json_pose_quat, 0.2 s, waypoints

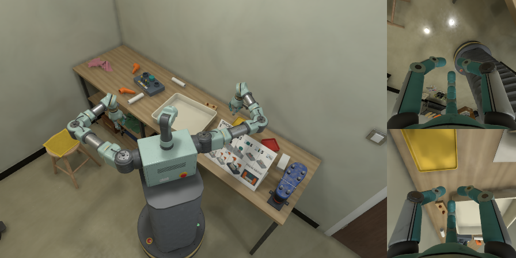R 383 -594 185, 11 1 -99, 2 100 1, 27, tips 0 -22 147, 19 11 147, -19 10 147. L 525 220 137, -2 -6 -100, 22 -97 6, 26, tips 0 21 146, 18 -10 147, -18 -10 147. Base. Camera -710 156 1429, 61 -25 -75, -32 -95 5
{"right": {"position": [0.383, -0.594, 0.185], "rotation": [0.056, 0.011, 0.998, 0.005], "gripper": 0.027, "thumb": [0.000, -0.022, 0.147], "index": [0.019, 0.011, 0.147], "middle": [-0.019, 0.010, 0.147]}, "left": {"position": [0.525, 0.220, 0.137], "rotation": [0.031, 0.993, 0.111, -0.015], "gripper": 0.026, "thumb": [0.000, 0.021, 0.146], "index": [0.018, -0.010, 0.147], "middle": [-0.018, -0.010, 0.147]}, "base": [0.000, 0.000, 0.000]}

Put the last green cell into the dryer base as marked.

{"right": {"position": [0.347, -0.609, 0.169], "gripper": 0.032, "thumb": [0.000, -0.024, 0.147], "index": [0.021, 0.012, 0.147], "middle": [-0.021, 0.012, 0.147]}, "left": {"index": [0.019, -0.011, 0.147], "middle": [-0.019, -0.011, 0.147]}}
